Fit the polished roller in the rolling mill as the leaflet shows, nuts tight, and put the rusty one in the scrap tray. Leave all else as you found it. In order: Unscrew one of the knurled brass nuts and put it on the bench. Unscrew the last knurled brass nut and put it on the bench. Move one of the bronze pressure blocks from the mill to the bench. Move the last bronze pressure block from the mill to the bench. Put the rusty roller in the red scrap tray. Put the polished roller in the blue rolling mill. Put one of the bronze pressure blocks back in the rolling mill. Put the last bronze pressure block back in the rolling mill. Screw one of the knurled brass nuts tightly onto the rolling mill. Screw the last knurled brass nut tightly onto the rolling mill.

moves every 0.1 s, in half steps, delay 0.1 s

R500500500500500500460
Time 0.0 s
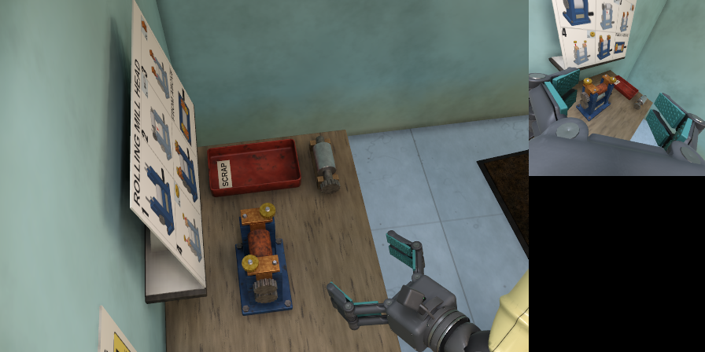C557 R528702342440532573576495565112e632614371

R497500502497502502460
R491502505491504505460
R480504509482510513460
R468506513471516521477
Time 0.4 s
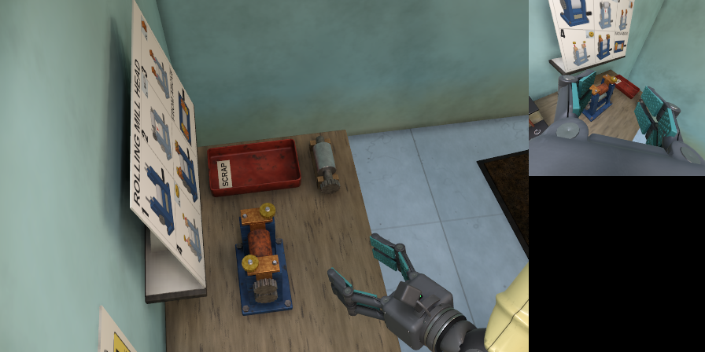C557 R527703343441534573578501563071e632614371

R457510517460522527500e471506526
R452512525453526531500e464508534
R450512526450532533500e466508533
R452510525450534533500e469510531
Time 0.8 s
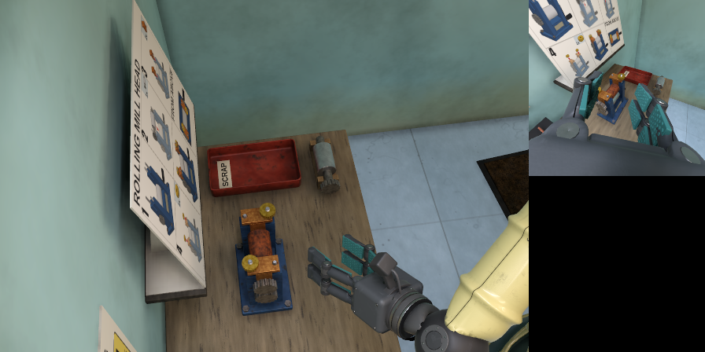C557 R517705348446545571584535542056e625615376

R456512524451536532500e471510530
R458512528451538532500e473510529
R460512527453540531500e475510530
R462512526454542528500
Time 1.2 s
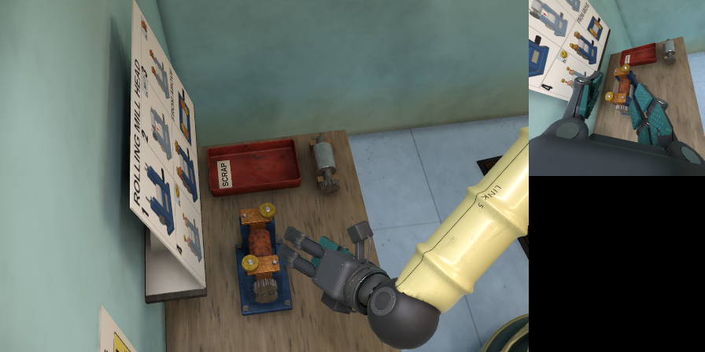C557 R507708353453559566578563499056e619618382

R465512527456544527500
R466512526456546527500
R471510526457548526500e479510528
R472510527459550525500e480510530
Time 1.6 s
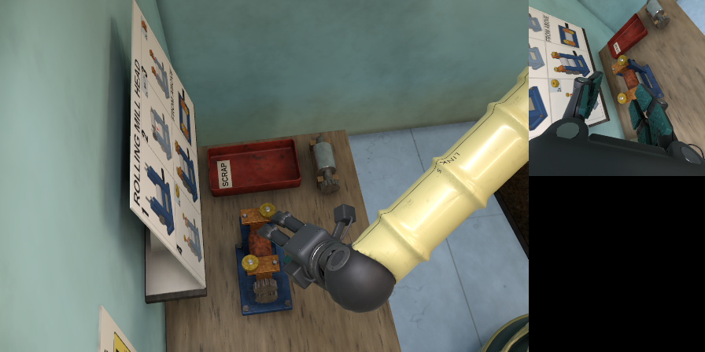C557 R499711359462572558555568451056e613620387

R474512528462550522500e482510526
R476510527462552522500e485508522
R481510527463554521500e487508521
R483512528464556518500e488508523
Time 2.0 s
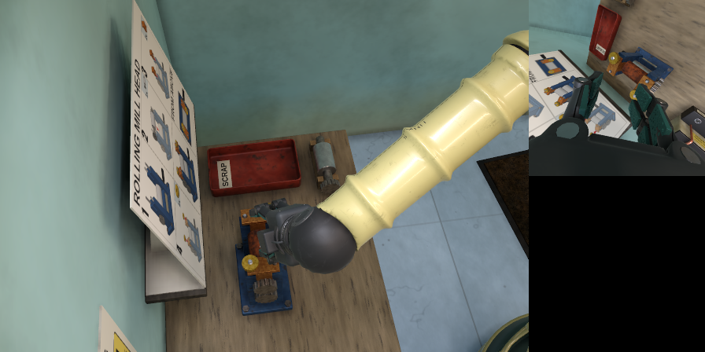C557 R494713365470582548517554418056e609622393

R484512529466558517500e487508521
R486510528467558514500e488508520
R491510528467558511500e489508522
R492512527469560510500e491508521
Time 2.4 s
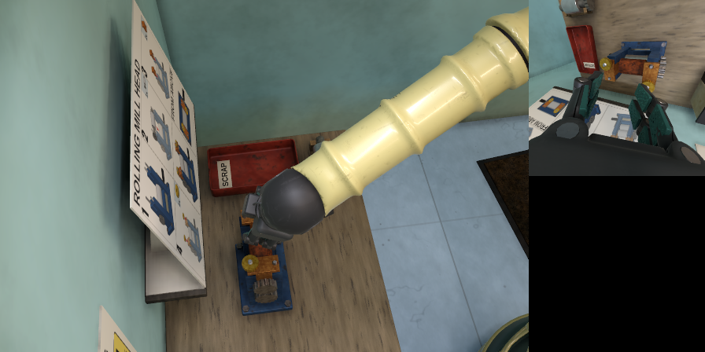C557 R490716371479591536472530409056e606624397

R493512529471562509500e492508518
R496510530472562507500e495506519
R498508529473562506500e495506519
R501510530474564503500e495506519
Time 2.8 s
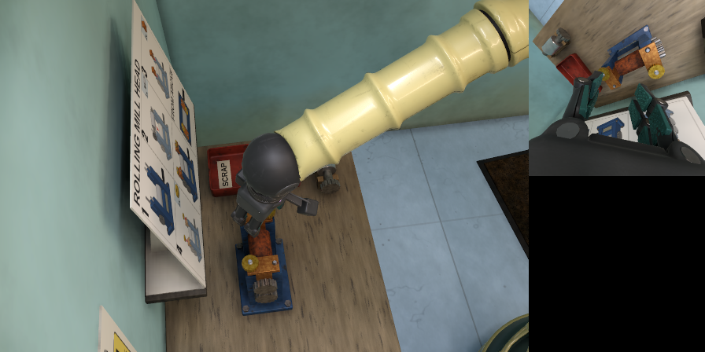C557 R489718378488597523431508428056e605625402

R505512529475564500500e496506518
R505510529477564499500e498504517
R508508527480560497500e498504517
R509508525482552496500e499504514
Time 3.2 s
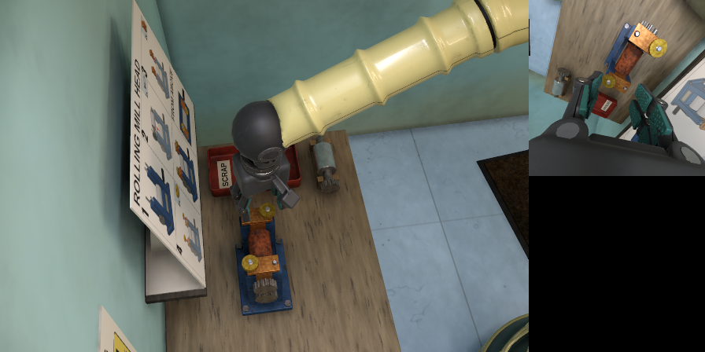C557 R489721385496600509405499469056e604627406

R507506517486540496500e500502509
R506502510492526498500
R503500505496512497500
R501500502499504498500
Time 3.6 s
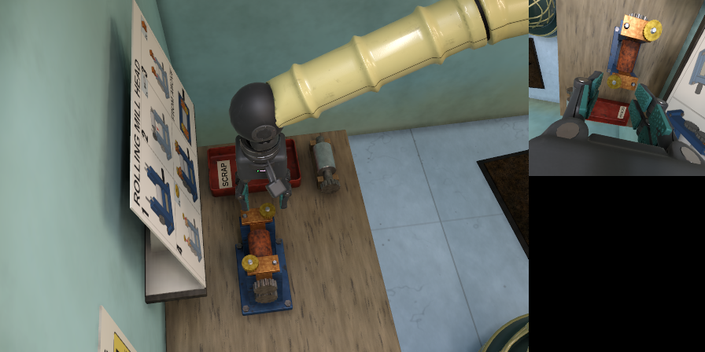C557 R491722388500600500400500496055e604627408

hold
hold
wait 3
R502498499
R503498498
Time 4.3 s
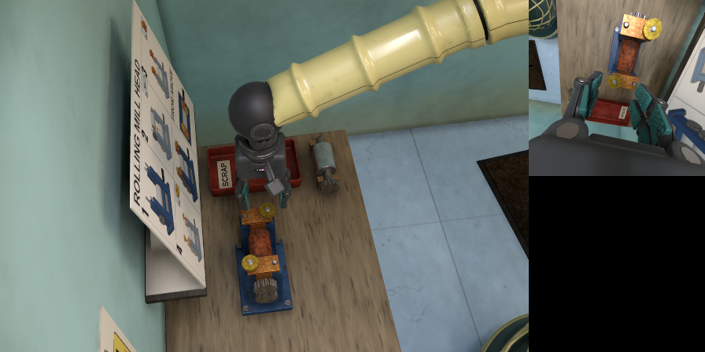C557 R491722388500600500400500497056e604627408

hold
hold
R499502498500500500486
R502510499
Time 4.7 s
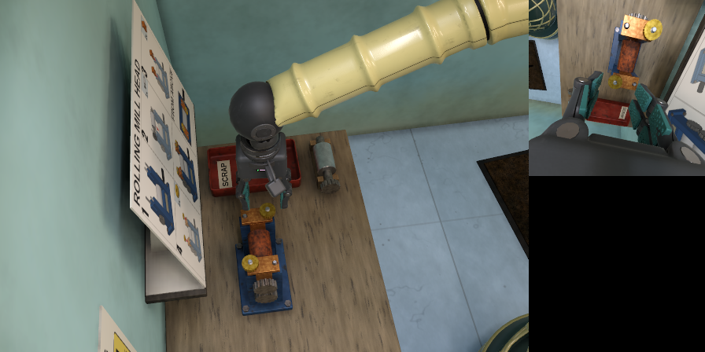C557 R491722388500600500400500497055e604627408

R504520500
R505532502
R504542500
R502542499
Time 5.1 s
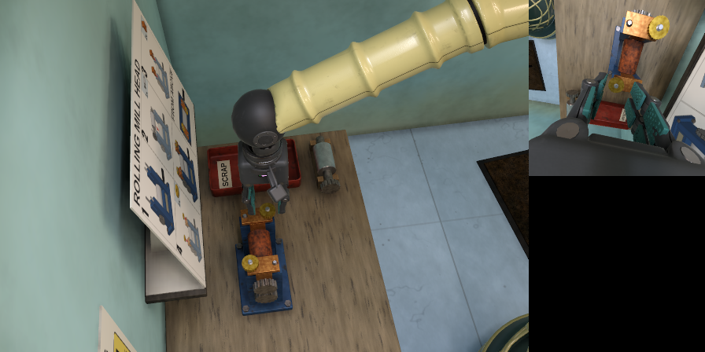C557 R492728388500600500400500497042e603627408

R500534500
R500522500e493506508
R502512499
R502506499
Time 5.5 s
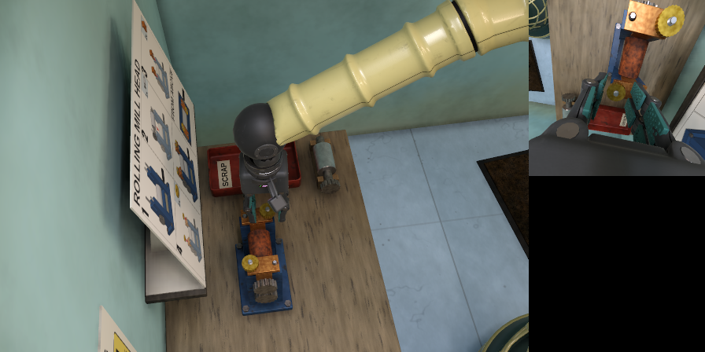C557 R492735388500600500400500497042e601629408

hold
hold
R501498502500500500474
hold
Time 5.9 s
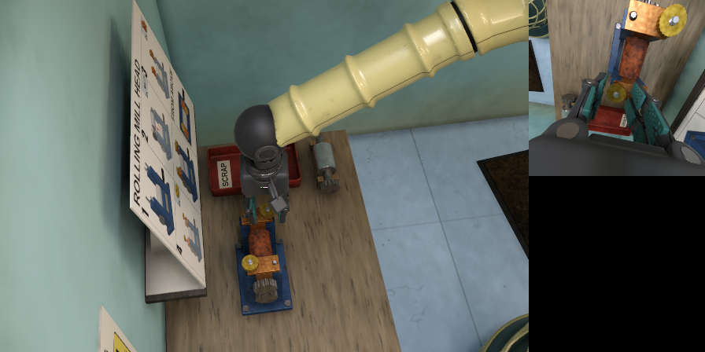C557 R492735388500600500400500497042e601629408

hold
hold
hold
hold
R499500498500454500500
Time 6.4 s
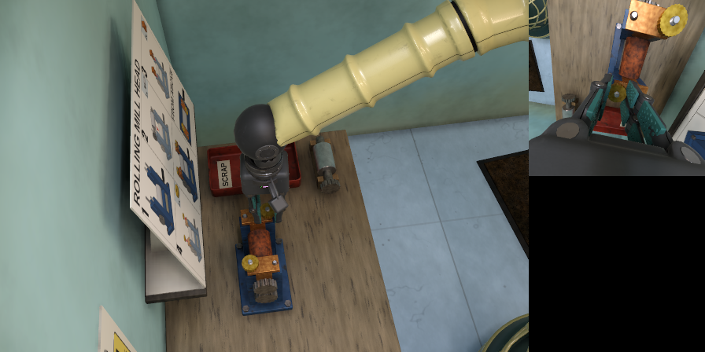C557 R492735388500600500400500496025e601629408

R499500498500408500500e495526576
R500500500498392501500
R500500500498390501500e491540594
R500500500498390501500
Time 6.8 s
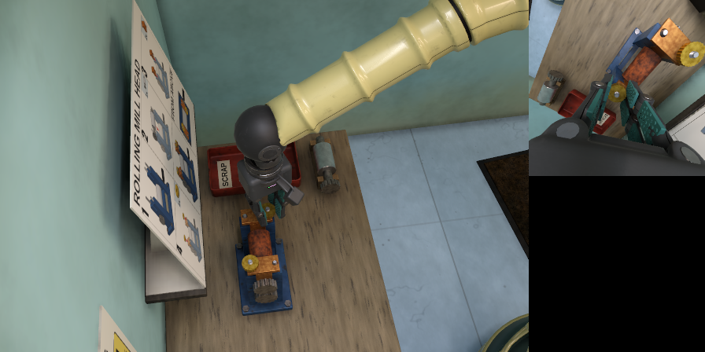C557 R492735388500600501416501446025e600633420

R500500500497390499500e485550584
R499500498499390498500
R499500498498390501500e483554572
R499500498498390501500
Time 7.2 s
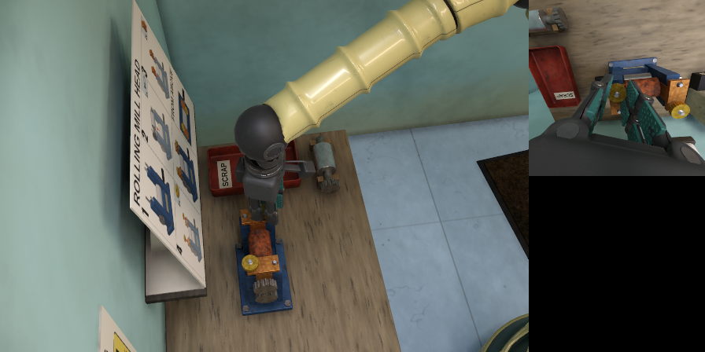C557 R492735388500600501483501401025e597643437

R499500498500392500500e481556561
R499500498500392500500
R499500498497392499500e482556549
R499500498497392499500
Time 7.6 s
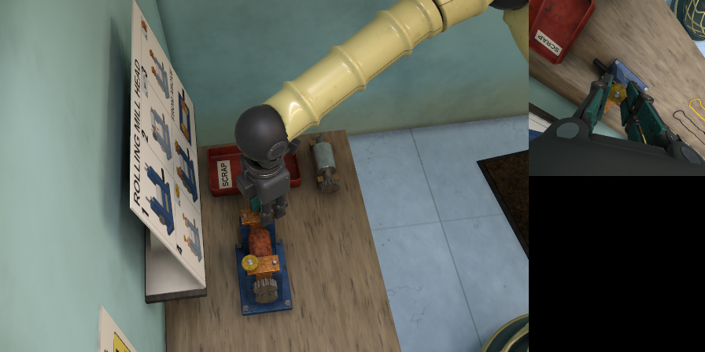C557 R492735388500600501561501421025e593654450

R499500498499390498500e483552539
R499500498500390500500
R499500498498392501500e484548532
R499500498497392499500
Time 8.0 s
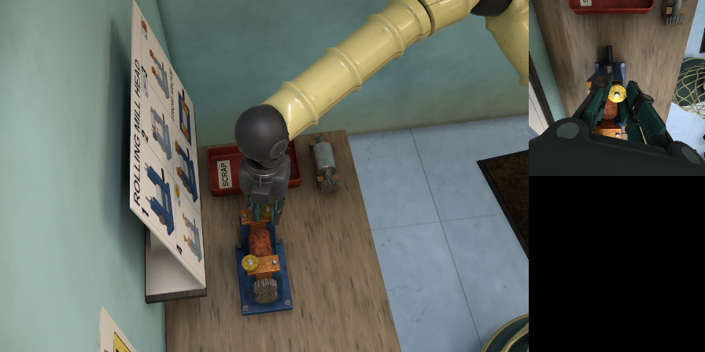C557 R492735389500600501600500492025e589665458

R499500498499392498500e482550526
R498500497500392500500e470584537
R499500498500394500500e469588535
R499500498497396499500
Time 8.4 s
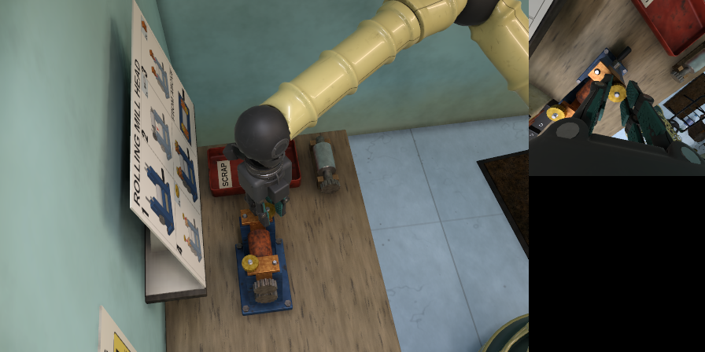C557 R492735389500600501574499567025e585678465

R499500498497400499500
R499500498498432501500e494520506
hold
R499500498500494500500
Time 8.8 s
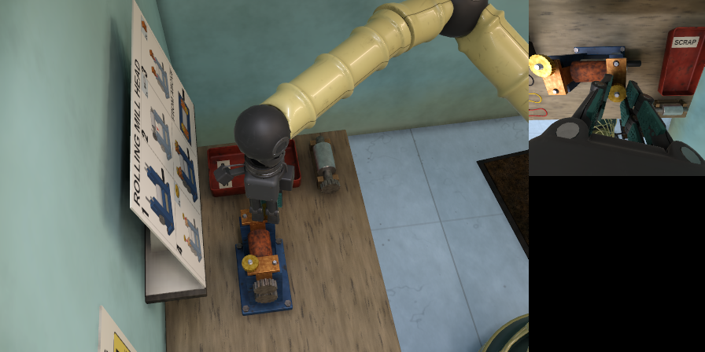C557 R492735389500600500516500599025e582686468

hold
hold
R499500498500504500514
R499500498500514500512
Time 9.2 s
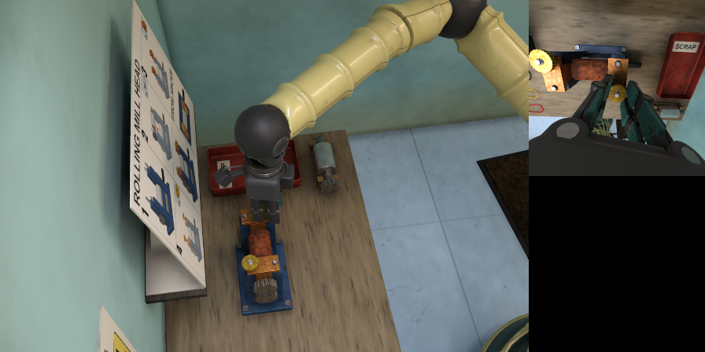C557 R492735389500600500513500599025e582686468

R499500498500550500500
R502498499501584502500e506486499
R502498499499600503500
R502500499498602501500
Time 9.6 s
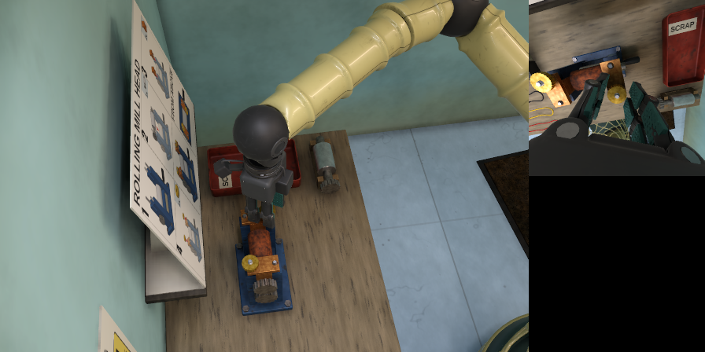C557 R492735389500600501547500588037e583684467

R502500499500602500500e509476491
R501498497500602500500
R501498497500604500500e508474489
R502496499500604500500
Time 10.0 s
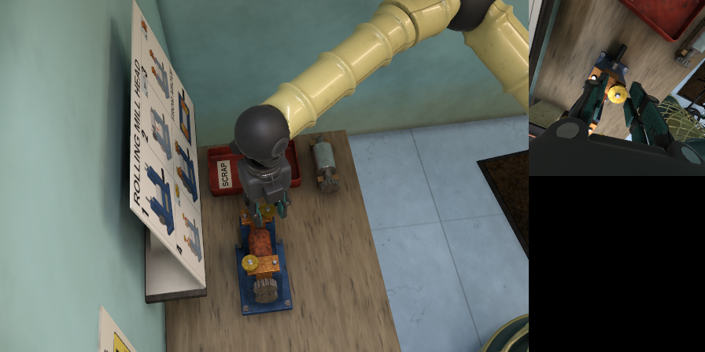C557 R492735388500600500596500530037e585679466

R502498499500602500500e511470487
R502498499500602500500
R500498500500604500500e511466482
R502498499500606500500
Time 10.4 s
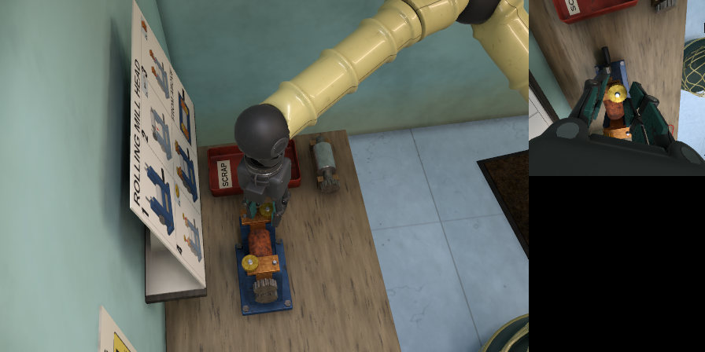C557 R492735389500600500588500453037e587672462

R502498499500606500500e512462477
R502498499500608500500
R500498500500608500500e515456469
R501498497500608500500e514456467
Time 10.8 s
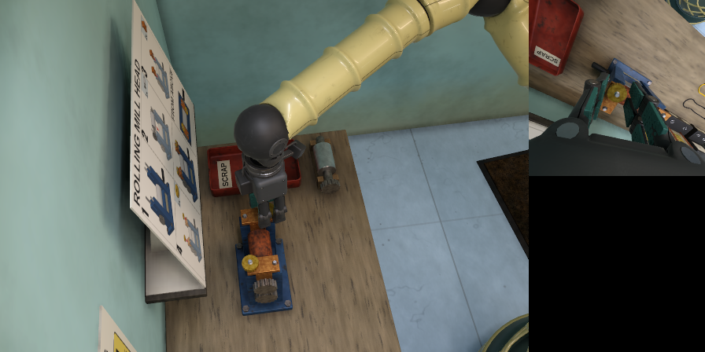C557 R492735389500600500526500403037e590663457

R501498497500608500500
R502498499500606500500e517450456
R502496499500606500500e516452454
R500498500500608500500e516452447
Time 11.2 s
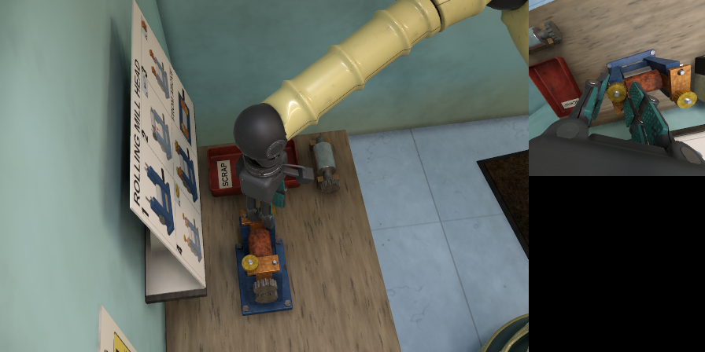C557 R492735388500600500447500415037e594653449

R500500500502608499500e515450441
R502498499502608499500
R502498499501608502500e516450431
R502498499501608502500
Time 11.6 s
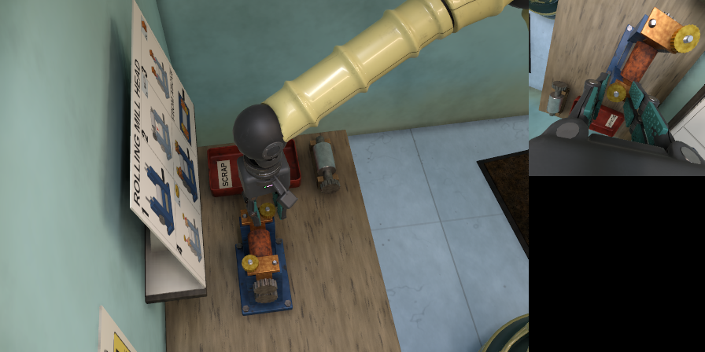C557 R492735389501600500402501482037e597642436

R502498499500606500500e512460424
R501498497500606500500
R500498500500584500479
R500496500501544502500
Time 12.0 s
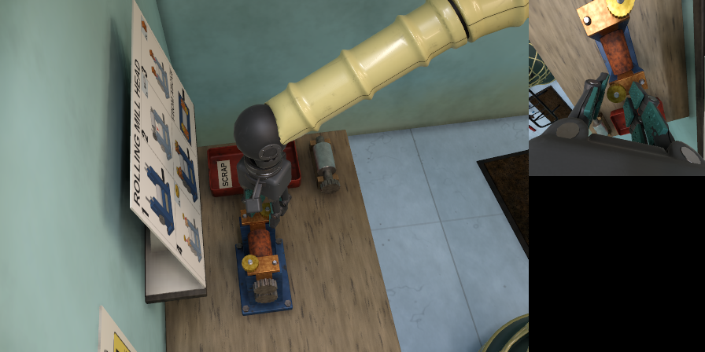C557 R492735389500600500420500559037e600632418

R501500502500490500500
R500500500500434500500
R500500500500400500500
R500500500500390500500e489540586
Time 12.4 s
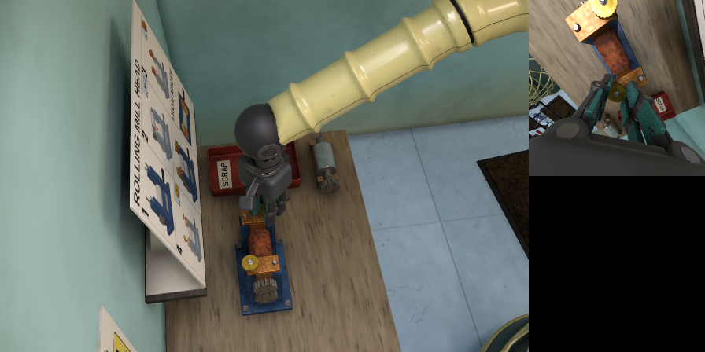C557 R492735388500600500418500557025e600632417

R500500500500388500500
R500500500498388501500e486552586
R500500500497388499500
R500502500499388498500e480558575
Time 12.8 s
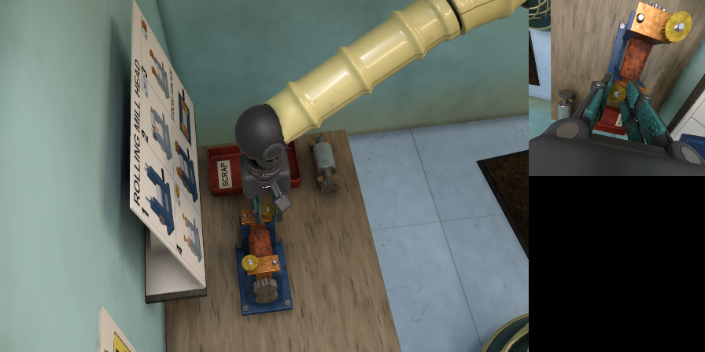C557 R492735388500600501402500478025e598641434

R499502498500388500500
R499502498500388500500e480556559
R500502500499388498500
R498502501499388498500e482558549
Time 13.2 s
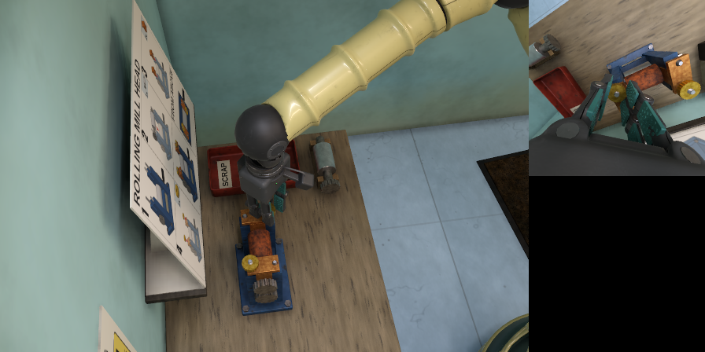C557 R492734388500600501451501413025e594652448

R500502500500390500500
R500502500498390501500e483552539
R499502498500388500500
R499502498500388500500e483550530
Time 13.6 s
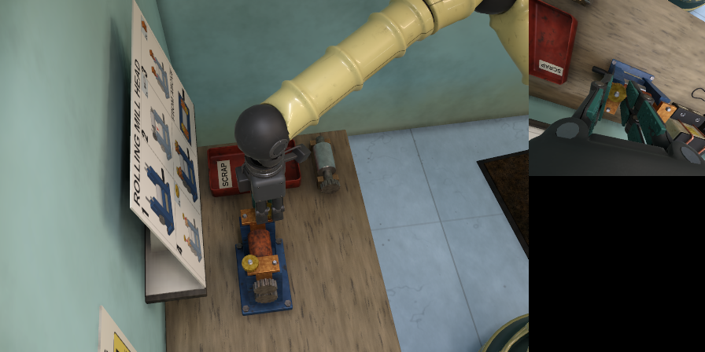C557 R492734389500600500531500405025e590663457

R499502498500390500500
R499502498499392498500e477566533
R499502498499392498500e464602546
R499502498497394499500e469594538
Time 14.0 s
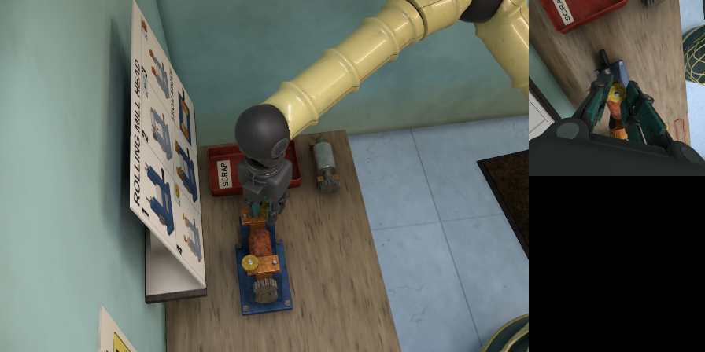C557 R492734389500600501591500458025e586674463

R499502498496394500500
R499502498498394501500e493532513
R499502498500394500500
R499502498500394500500
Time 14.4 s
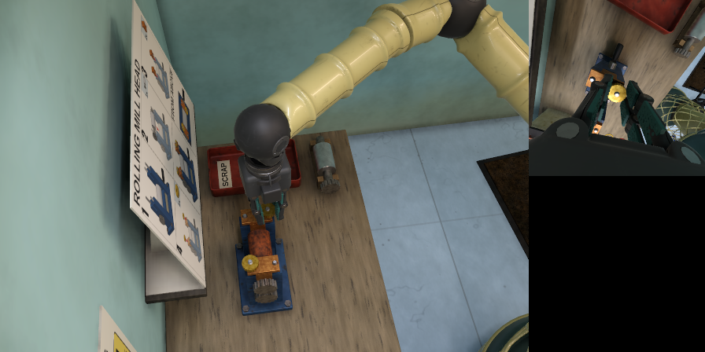C557 R492734389500600500593500536025e582687468

R499502498500394500500e494520506
R500502500500394500500
R500502500500402500500
R499502498500438500500
